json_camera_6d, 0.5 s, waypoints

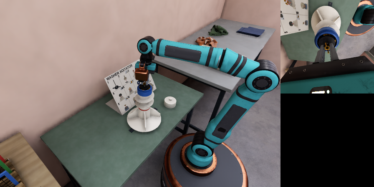R 27 -66 1017, -4 85 52, 97 16 -20, 17. Base. Camera 921, 0 -77 -64
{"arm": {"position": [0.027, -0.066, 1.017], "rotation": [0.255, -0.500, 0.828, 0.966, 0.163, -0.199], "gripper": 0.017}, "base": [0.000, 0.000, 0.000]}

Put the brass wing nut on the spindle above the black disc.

{"arm": {"position": [0.027, -0.060, 1.022], "rotation": [0.255, -0.500, 0.828, 0.966, 0.163, -0.199], "gripper": 0.000}, "base": [0.000, 0.000, 0.000]}
